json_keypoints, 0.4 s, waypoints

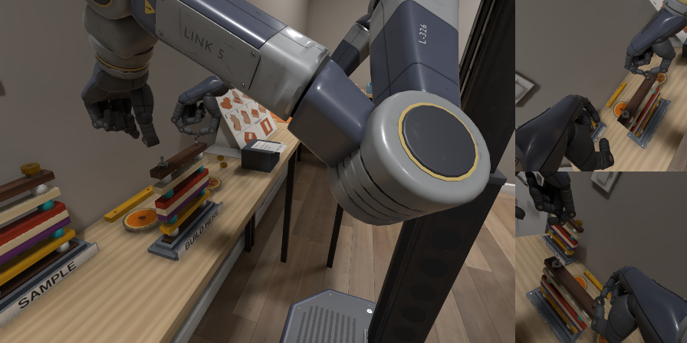R 460 195 214, 3 14 -99, 94 34 8, 6, tips 17 32 107, 18 61 109, 6 44 64, -10 42 57, -22 42 52. L 443 375 260, -4 -5 -100, -91 42 1, 18, tips 17 -24 106, 17 -70 108, 6 -44 74, -10 -41 65, -21 -39 60. Base. Camera 131 685 412, 31 -84 -44, -94 -35 2
{"right": {"points": [456.5, 177.7, 332.7, 448.4, 190.7, 213.0, 472.4, 199.5, 215.1], "thumb": [17.3, 32.0, 106.5], "index": [17.9, 60.8, 108.5], "middle": [6.3, 44.5, 64.5], "ring": [-10.4, 42.3, 57.0], "little": [-21.8, 41.5, 51.8]}, "left": {"points": [447.1, 381.0, 380.0, 425.6, 382.6, 260.4, 460.0, 366.7, 260.0], "thumb": [17.1, -23.9, 106.5], "index": [17.1, -70.0, 108.2], "middle": [6.2, -43.8, 73.9], "ring": [-9.6, -40.7, 65.4], "little": [-21.0, -38.8, 59.6]}, "base": [0.0, 0.0, 0.000]}

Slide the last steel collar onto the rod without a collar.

{"right": {"points": [457.0, 177.6, 325.2, 451.4, 191.5, 205.7, 470.1, 198.4, 207.3], "thumb": [17.0, 34.6, 104.9], "index": [19.0, 56.5, 106.8], "middle": [6.3, 44.6, 64.5], "ring": [-10.6, 42.6, 56.8], "little": [-21.2, 40.6, 52.5]}, "left": {"points": [447.3, 380.8, 380.0, 425.6, 382.5, 260.5, 460.1, 366.5, 260.0], "thumb": [17.1, -23.6, 107.1], "index": [17.1, -70.0, 108.1], "middle": [6.2, -43.8, 74.0], "ring": [-9.7, -40.7, 64.8], "little": [-20.7, -38.7, 59.6]}, "base": [-0.1, -0.2, 0.000]}
